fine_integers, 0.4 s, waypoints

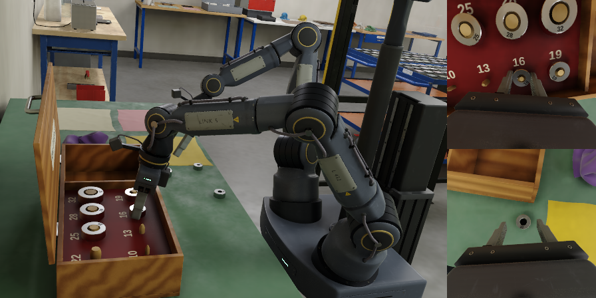R 422 -308 91, 50 14 -85, 25 -97 -1, 65. L 568 26 79, 20 -5 -98, -24 -97 0, 36. Base. Camera 715 956 616, -32 -88 -37, -95 29 12
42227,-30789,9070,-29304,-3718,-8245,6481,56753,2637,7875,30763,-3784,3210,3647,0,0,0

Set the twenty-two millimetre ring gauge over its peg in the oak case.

42221,-30781,9072,-29307,-3720,-8242,6481,56751,2653,8156,30746,-3774,3347,5147,1,44,1
